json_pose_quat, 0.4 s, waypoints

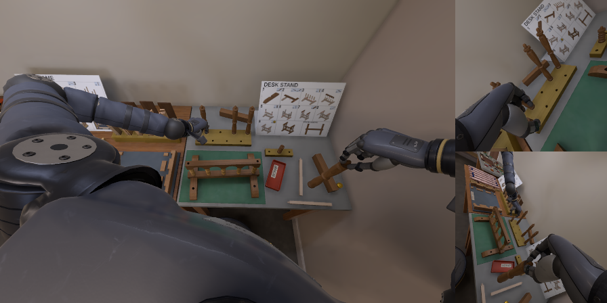R 397 -164 420, 4 9 -100, 36 93 10, 0, tips 15 38 124, 16 59 126, 7 44 67, -10 41 60, -21 40 54. L 435 326 151, 7 -1 -100, -100 2 -7, 17, tips 15 -26 124, 15 -71 125, 6 -44 74, -10 -40 66, -21 -40 59. Base. Head 27 62. Camera 107 29 800, 42 22 -88, 46 -89 0
{"right": {"position": [0.397, -0.164, 0.420], "rotation": [0.010, 0.185, 0.982, 0.047], "gripper": 0.000, "thumb": [0.015, 0.038, 0.124], "index": [0.016, 0.059, 0.126], "middle": [0.007, 0.044, 0.067], "ring": [-0.010, 0.041, 0.060], "little": [-0.021, 0.040, 0.054]}, "left": {"position": [0.435, 0.326, 0.151], "rotation": [0.021, -0.699, 0.714, -0.026], "gripper": 0.017, "thumb": [0.015, -0.026, 0.124], "index": [0.015, -0.071, 0.125], "middle": [0.006, -0.044, 0.074], "ring": [-0.010, -0.040, 0.066], "little": [-0.021, -0.040, 0.059]}, "base": [0.000, 0.000, 0.000], "head": [0.477, 1.082]}

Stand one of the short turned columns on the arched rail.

{"right": {"thumb": [0.015, 0.042, 0.124], "index": [0.017, 0.054, 0.125], "ring": [-0.011, 0.042, 0.059]}, "left": {"position": [0.466, 0.388, 0.108], "rotation": [0.026, -0.615, 0.787, -0.036], "gripper": 0.002, "thumb": [0.016, -0.037, 0.121], "index": [0.017, -0.056, 0.122], "middle": [0.006, -0.044, 0.073], "ring": [-0.010, -0.040, 0.065]}}
